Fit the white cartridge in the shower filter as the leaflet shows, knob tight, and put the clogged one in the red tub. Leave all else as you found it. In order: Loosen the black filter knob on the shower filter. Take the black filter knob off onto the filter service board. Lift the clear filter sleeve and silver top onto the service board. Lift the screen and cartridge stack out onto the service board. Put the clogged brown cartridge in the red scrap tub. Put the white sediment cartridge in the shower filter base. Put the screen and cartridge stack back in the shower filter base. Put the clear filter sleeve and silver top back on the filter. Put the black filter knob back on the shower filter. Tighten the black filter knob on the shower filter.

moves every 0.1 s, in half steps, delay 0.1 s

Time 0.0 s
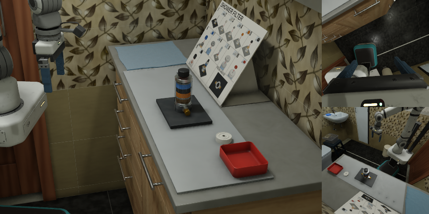C527 R426635541500600500491500400110e362543601

hold
B504500500
B514500500
B523500500
B526500501
B521500501
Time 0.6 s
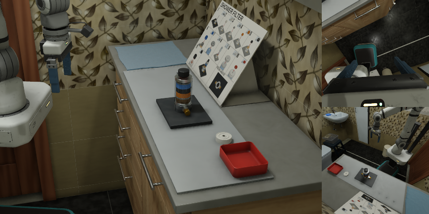C527 R434635540499600500491500400110e369543600

hold
hold
hold
hold
hold
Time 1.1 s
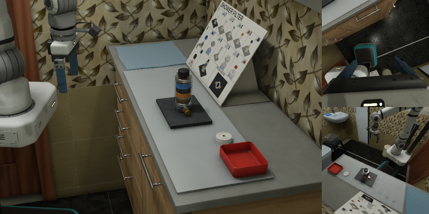C527 R436635540500600500491500400110e372543600

hold
hold
hold
R512496507500502500460 B500500500
R527490516500504500460
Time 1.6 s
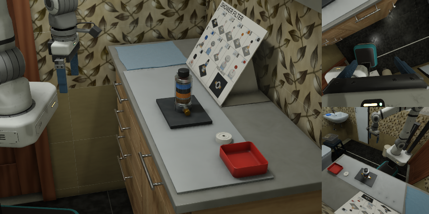C527 R437634540500600500490500400110e372543600

R551484531500508500460
R572478542500512500460
R587476551500514500462
R595478555502514499500
R597482559502514499500
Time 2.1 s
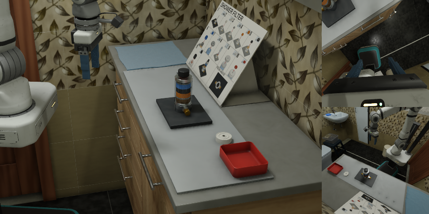C527 R456629551499600500480500402067e379544597

R597484559502514499500
R599486557502516499500
R601488556502516499500
R602492558501516497500
R600496559499514498500
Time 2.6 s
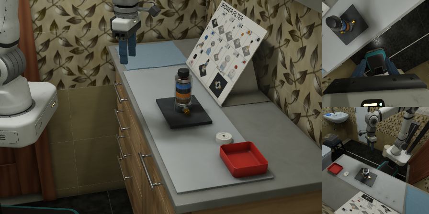C527 R482626566499600500467500406056e395547594

R600498559500514500500
R599502557502514499500
R599508557502516499500
R596512557501516497500
R594518554501514497500
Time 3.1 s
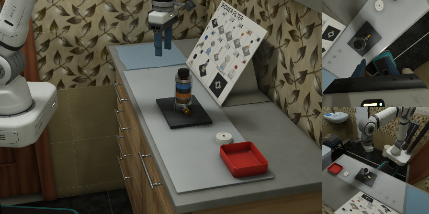C527 R507627581499600500455500411056e416555595

R584524548502512499500
R561524535502510499500
R537518521
R514508507499502498500
R504502502
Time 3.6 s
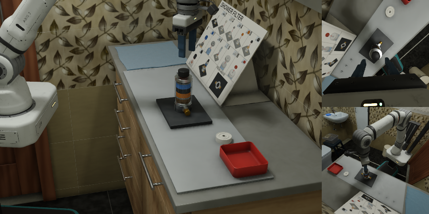C527 R521632588500600500448500414056e429563597

hold
hold
hold
R498516501
R496536500
R492560503
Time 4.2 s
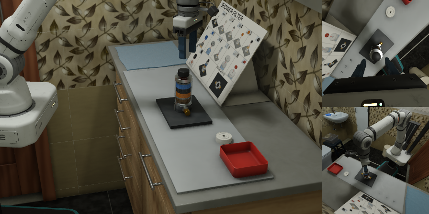C527 R521636589500600500448500414056e429563597

R491572504500502500500
R493568504
R495550503
R496526500
R497508499
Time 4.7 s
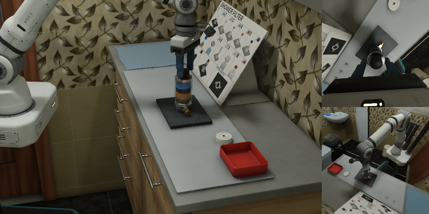C527 R519650589500600500448500415056e430564597

hold
R500498500500500500468
hold
hold
R500500500
hold
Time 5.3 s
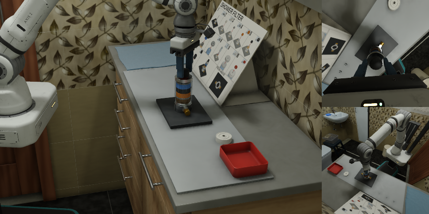C527 R519650589500600500448500415038e430564597

hold
hold
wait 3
R501500502502458499500
R501500502500416500500
R501500502500396500500
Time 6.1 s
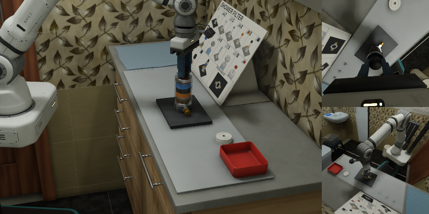C527 R519650589500600500464500407034e430564597

R500500500500396500500
R502500499500396500500
R501500497500396500500
R501500497500396500500
R501500494500396500500
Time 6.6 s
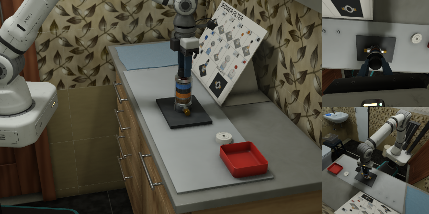C527 R519650590500600500554500416034e430563597

R501500494500396500500
R503500493500396500500
R503500493500396500500
R505500492499396498500
R505500492499396498500
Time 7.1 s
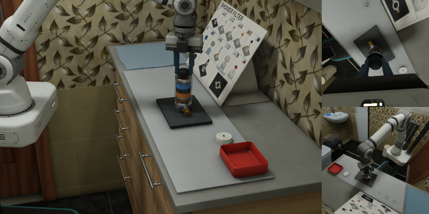C527 R518650590500600500600500493034e430563597

R506500491499396498500
R506500491499398498500
R507500493499398498500
R509500492499396498500
R510500493499402498510
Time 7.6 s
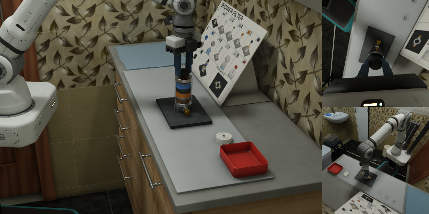C527 R518650590499600500566500575034e430563597

R510500493499438498509
R510500493499476498500
hold
R498498501501506497506
R498498501501546497500
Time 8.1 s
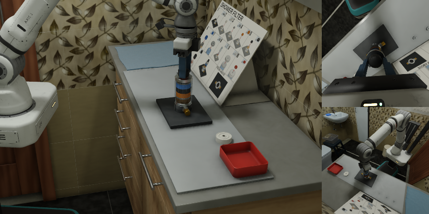C527 R519650589500600500534500594043e430563597

R500500500500588500500
R500500500501610502500
R500500500500614500500
R500500500500614500500
R498498501500614500500
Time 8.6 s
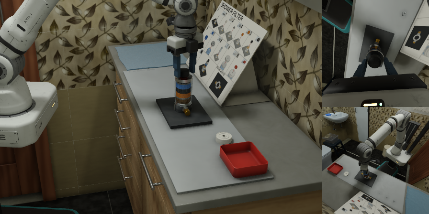C527 R519650589500600500592500540050e430563597

R500500500500616500500
R500500500500616500500
R500500500500614500500
R500500500502614499500
R498498501502614499500
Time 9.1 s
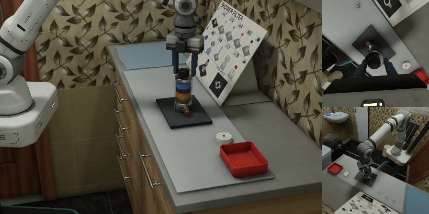C527 R519650589500600500581500442050e430563597

R498498501501616502500
R500500500501616502500
R502502499500614500500
R499500498500614500500
R498498501500614500500
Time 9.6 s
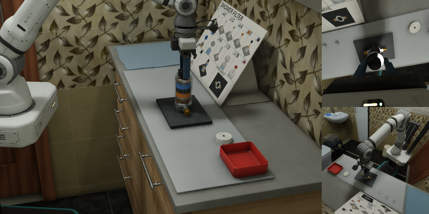C527 R519650589500600500492500400050e430564597

R500498500502614499500
R500500500502614499500
R500500500500616500500
R500500500500616500500
R500500500500614500500
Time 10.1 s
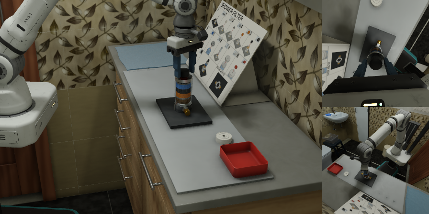C527 R519650589500600500411500455050e430564597

R497498499502614499500
R500498500502614499500
R500500500500616500500
R500500500500616500500
R500500500500614500500
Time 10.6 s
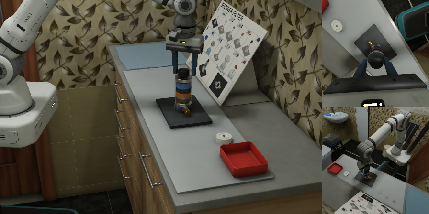C527 R519650589500600500416500554050e430563597

R500498500502614499500
R500500500502608499500
R500500500500570500500
hold
hold
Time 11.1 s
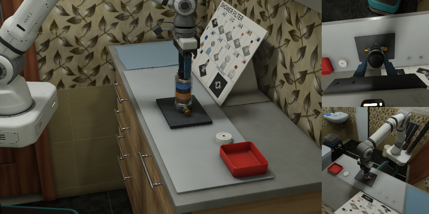C527 R519650589500600500482500598050e430563597

R498500501500500500474
hold
hold
hold
hold
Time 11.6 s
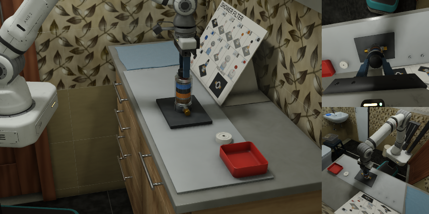C527 R519650589500600500482500598035e430563597

hold
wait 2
R501498497500454500500
R501498497500408500500
R501498497500386500500
R500498496500384500500
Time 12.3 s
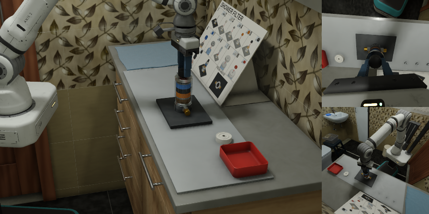C527 R519650590500600500444500583034e430563597

R501498494499384498500
R501498494499384498500
R501498494499384498500
R503498493499384498500
R503498493499384498500
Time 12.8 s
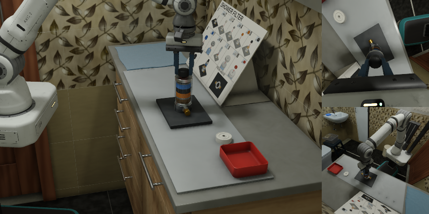C527 R518650590499600501400499496034e430563597

R504498495499384498500
R506498494499382498500
R506498494499382498500
R507498496501384497500
R507498496501384497500
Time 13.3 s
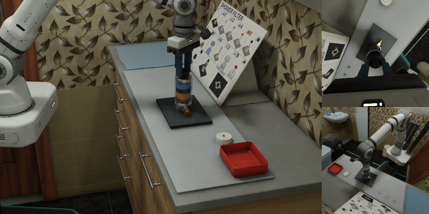C527 R518650590499600500452500412034e430563597

R508498497501384497500
R506498498501384497500
R507498500501384497500
R507498500501384497500
R507498500502384499500
